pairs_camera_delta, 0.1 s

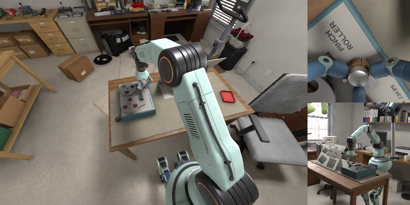R -78 -124 762, -1 56 83, 64 64 -43, 30, tips 0 -23 132, 20 12 132, -20 12 132. Base. Camera 665, 0 -57 -82

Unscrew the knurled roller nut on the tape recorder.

position x=+0 y=+1 z=+1 rotation rx=+0.0 ry=-0.3 rz=-0.4 grip=-9 thumb thumb_x=+0 thumb_y=+5 thumb_z=+0 index index_x=-4 index_y=-2 index_z=+0 middle middle_x=+4 middle_y=-2 middle_z=+0 | base forward=+0 left=+0 turn_left=+0.0
